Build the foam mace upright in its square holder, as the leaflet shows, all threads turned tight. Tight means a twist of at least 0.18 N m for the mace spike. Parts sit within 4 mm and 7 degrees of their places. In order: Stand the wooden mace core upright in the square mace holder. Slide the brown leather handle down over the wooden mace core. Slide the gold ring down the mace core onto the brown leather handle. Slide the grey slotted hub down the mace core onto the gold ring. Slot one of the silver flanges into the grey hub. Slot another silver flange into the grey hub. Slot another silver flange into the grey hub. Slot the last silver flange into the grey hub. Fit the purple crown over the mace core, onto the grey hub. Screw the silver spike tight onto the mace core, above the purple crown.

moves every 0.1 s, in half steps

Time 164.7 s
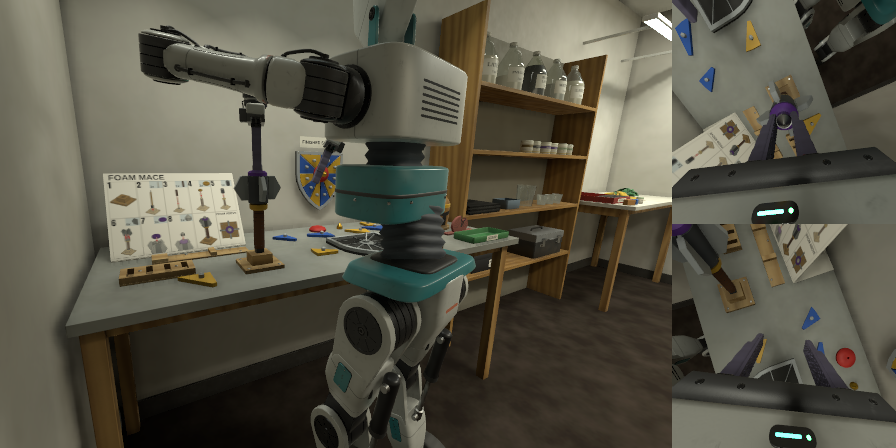C512 R482521535461592497491500600075e577480560 L443510481500600500519500402025e418455411

hold
hold
L500500500500540500500e500498498
L500500500500574500500
L500500500500554500500
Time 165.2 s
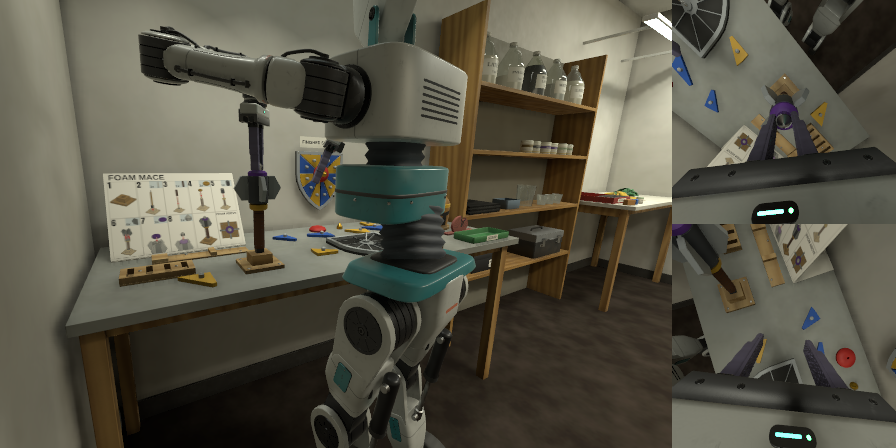C512 R482521535461592497491500600075e577480560 L443510481500600500487500401028e418455411

hold
hold
hold
L500500500500502500523
hold
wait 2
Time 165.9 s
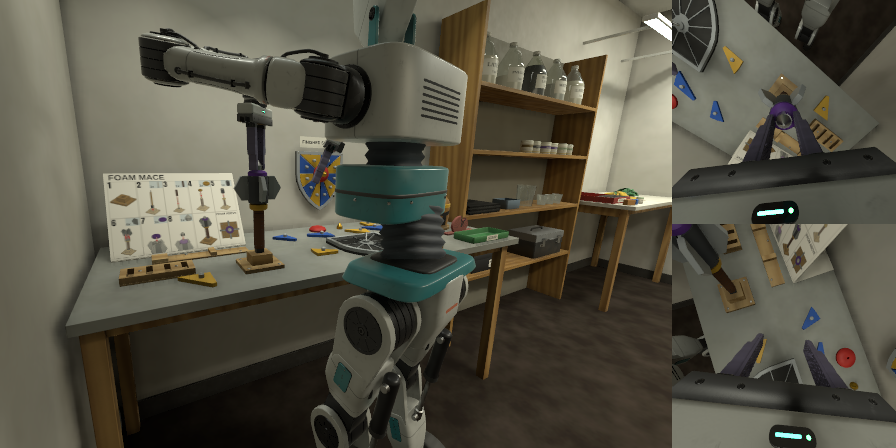C512 R482521535461592497491500600075e577480560 L443510481500600500479500402046e418455411

hold
hold
L500496500
L500480500
L502462498
